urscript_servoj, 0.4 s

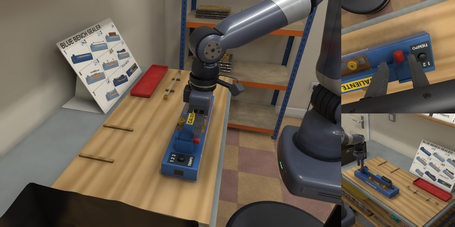R joints -27 25 88 0 67 27, 438 195 1006, 0 0 -100, 0 100 0, 34. Torso joints 488. Base. Camera 381 759 1408, 20 -82 -54, -97 -25 2
servoj([-0.4724, 0.4338, 1.5305, 0.0038, 1.1778, 0.4681])
rq_move(177)
set_torso([0.488])
set_base([0.000, 0.000, 0.0000])

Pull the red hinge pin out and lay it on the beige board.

servoj([-0.4715, 0.4517, 1.5444, 0.0037, 1.1474, 0.4662])
set_base([0.000, 0.000, 0.0004])
